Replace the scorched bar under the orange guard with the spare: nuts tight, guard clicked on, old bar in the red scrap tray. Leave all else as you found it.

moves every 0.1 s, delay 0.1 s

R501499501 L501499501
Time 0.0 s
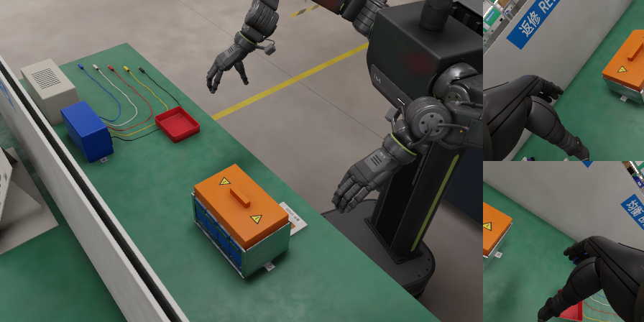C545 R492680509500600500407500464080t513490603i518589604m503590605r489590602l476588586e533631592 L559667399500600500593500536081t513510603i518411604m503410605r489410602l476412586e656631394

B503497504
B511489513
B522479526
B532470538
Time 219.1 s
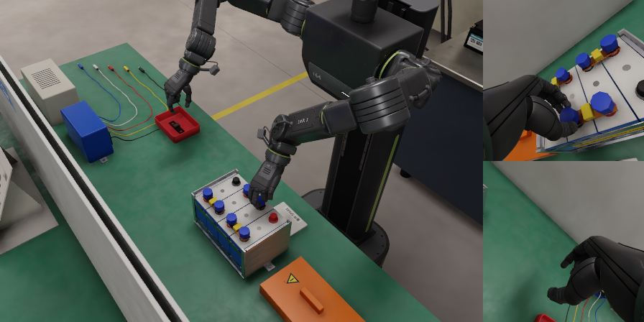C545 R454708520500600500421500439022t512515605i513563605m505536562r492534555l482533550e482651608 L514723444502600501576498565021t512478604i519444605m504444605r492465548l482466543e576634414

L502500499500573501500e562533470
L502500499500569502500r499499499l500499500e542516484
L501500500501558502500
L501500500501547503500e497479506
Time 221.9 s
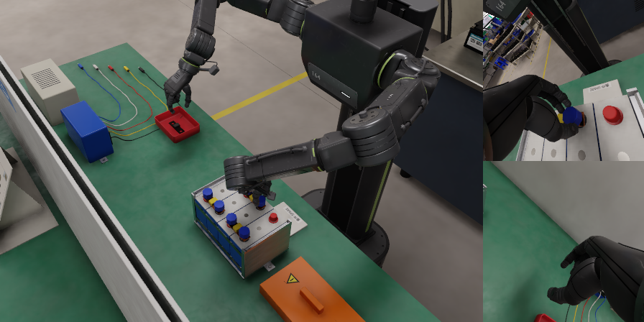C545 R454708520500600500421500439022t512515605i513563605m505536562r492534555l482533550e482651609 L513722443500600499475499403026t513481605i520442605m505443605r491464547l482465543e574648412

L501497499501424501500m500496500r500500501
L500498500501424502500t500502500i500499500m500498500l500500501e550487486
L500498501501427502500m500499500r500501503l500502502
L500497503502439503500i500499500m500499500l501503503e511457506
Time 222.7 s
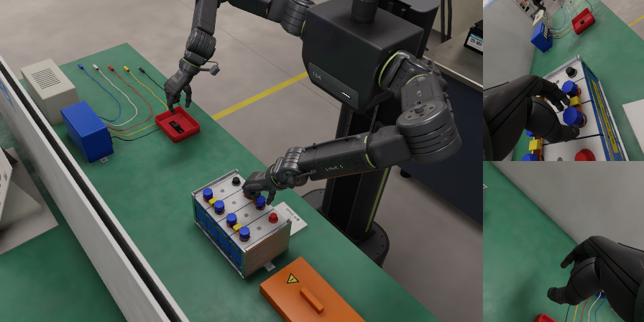C545 R454708520500600500421500439022t512515605i513563605m505536562r492534555l482533550e482651609 L513722443501600499589499454033t513484605i520438605m505438605r492466551l482467547e587631411

L502500502501470500500t500499500r500500502l500500501
L501500500500455500500l500500501e519552482
L500499498499440501500r500500501l500500501
L498497497499429503500r500500501l500500501
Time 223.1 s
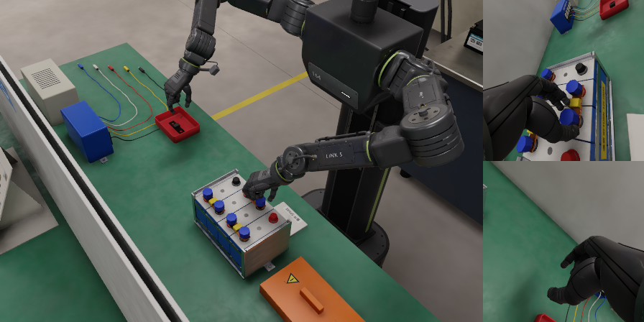C545 R454708520500600500421500439022t512515605i513563605m505536562r492534555l482533550e482651609 L515723444503600500599497489032t513483605i520438605m505438605r492467554l482467548e592643406

L498496497499424503500l501500501e463522507
L499496499499423503500r500499501l501500501e442496520
L499497501499423502500e427470535
L500498501498424501500r500499501e421453550
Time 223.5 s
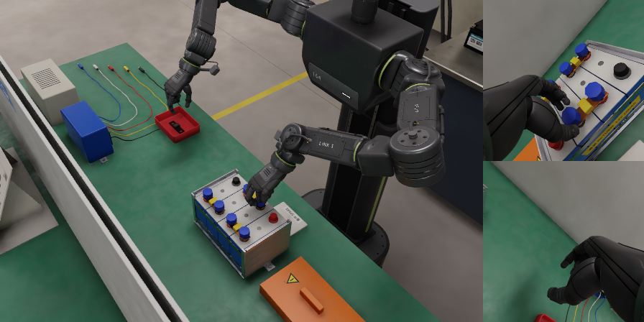C545 R454708520500600500421500439022t512515605i513563605m505536562r492534555l482533550e482651609 L514722443501600502577497564032t513483605i520438605m505438605r492467555l482467550e578645410

L501498499497424500500e425449561
L502499498497423499500e435456564
L502499498497423499500e447469560
L502501499498422499500e457482553
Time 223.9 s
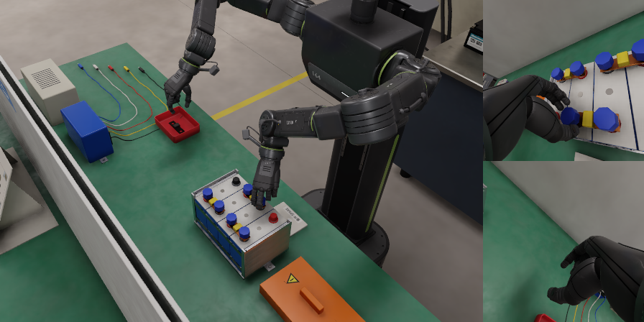C545 R454708520500600500421500439022t512515605i513563605m505536562r492534555l482533550e482651609 L514722443500600502506498600032t513483605i520438605m505438605r492466555l482467550e557632428

L501502500499430500500e467493542
L500501501499450500500
hold
L500499501
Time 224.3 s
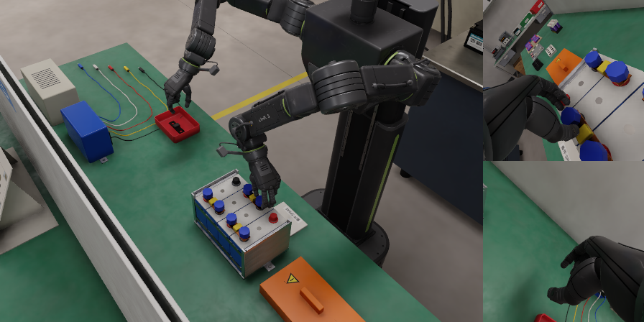C545 R454708520500600500421500439022t512515605i513563605m505536562r492534555l482533550e482651608 L514723443500600500440500580032t513483605i520438605m505438605r492466555l482467550e549630438

hold
hold
hold
Lt500495500i499504500m500504500
Lt500494500i499505500m500505500
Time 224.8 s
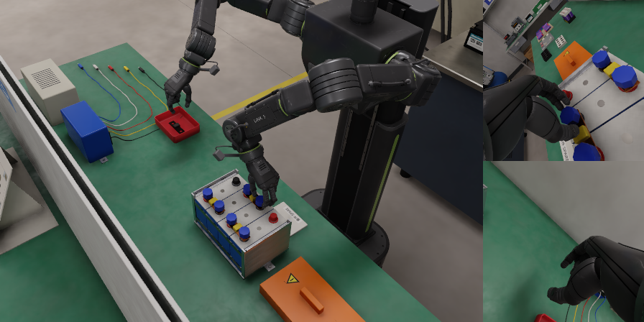C545 R454708520500600500421500439022t512515605i513563605m505536562r492534555l482533550e482651609 L513723443500600500436500577032t513483605i520438605m505438605r492466555l482467550e549630439

Li500505500m500505500
Lt500495500i500505500
Lt500499500i500501500m500501500
Lt500493498i499503499m500503499r500500499
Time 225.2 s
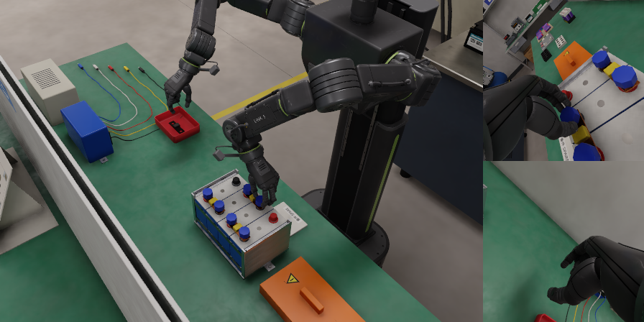C545 R454708520500600500421500439022t512515605i513563605m505536562r492534555l482533550e482651609 L514723443500600500436500577023t513477605i520442606m505442606r492466555l482467550e549630439

Lt501488496i499505498m500506497r500500497l500500498
Lt501485495i499507498m500508497
L502500500500507501500i499507498e499495504
L502499500500527501500i499508498r500500498l501500498e502485507
L502499499500549500500r500500498
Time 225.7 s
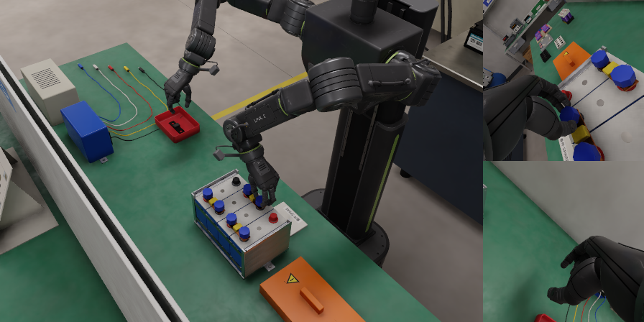C545 R454708520500600500421500439022t512515605i513563605m505536562r492534555l482533550e482651609 L513723443500600500442500582020t513476604i520443605m505442605r492466552l482467548e549628439

L502500499500565499500t500487497i499507499r500500498l501500498e518485487
L502500500500573499500t500487496i499505499r500500498l500500498e529498466
L502499500501576500500t499486496r500500498e540508451
L502500500501576500500r500500498l500500498e547512447
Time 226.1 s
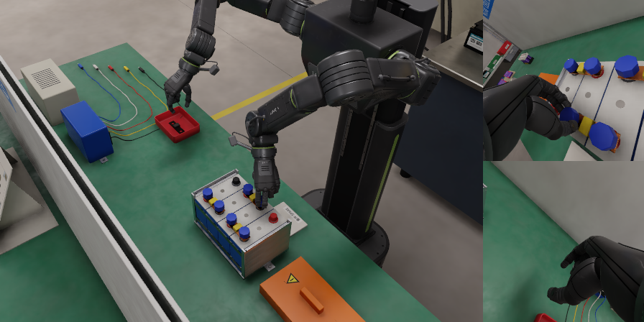C545 R454708520500600500421500439022t512515605i513563605m505536562r492534555l482533550e482651608 L513723443501600500512500599020t514477604i519445605m505444605r492466550l483467545e556625432

L502500500501576501500r499499498e558521443
L502500501500576501500l500499499e569534440
L502500500500577501500e578542443
L502500499499576502500e576543454
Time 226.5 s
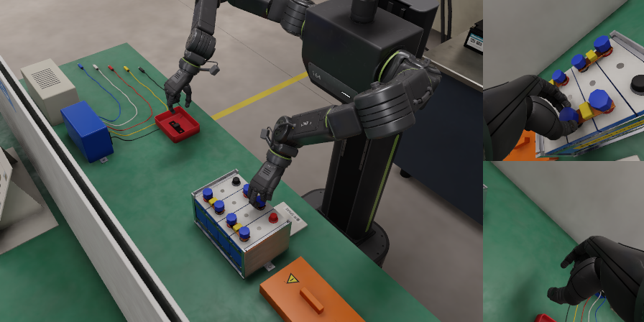C545 R454708520500600500421500439022t512515605i513563605m505536562r492534555l482533550e482651608 L514723444502600501581497558019t514476604i519445605m505443605r491466548l482466544e575633414

L503500498500574502500e564534469
L502500498500571502500t499486496r500499499l500499499e543517483
L501500499501560502500
L500499499501548503500e496478507
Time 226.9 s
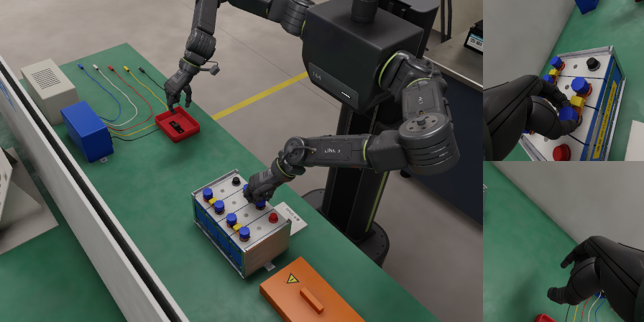C545 R454708520500600500421500439022t512515605i513563605m505536562r492534555l482533550e482651609 L514724444503600500599497484019t513475604i519444605m505442605r491465547l482465543e591640407

L499499497501538503500e493484506
L498499497500533503500
L497499498500536502500e512544488
L499500498501549500500
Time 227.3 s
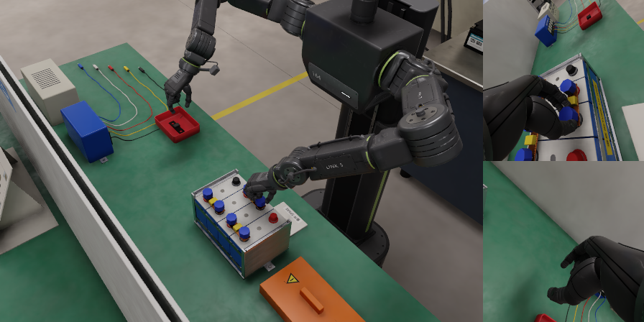C545 R455708520500600500421500439022t512515605i513563605m505536562r492534555l482533550e482651609 L514723444501600498585498447019t515476604i519445605m505444605r491465547l482465543e591640407

L500500498502562500500
L500499499503572500500t496486495i500504499r500499499
L500499500503576500500e460531510
L500499501503577500500e446515518
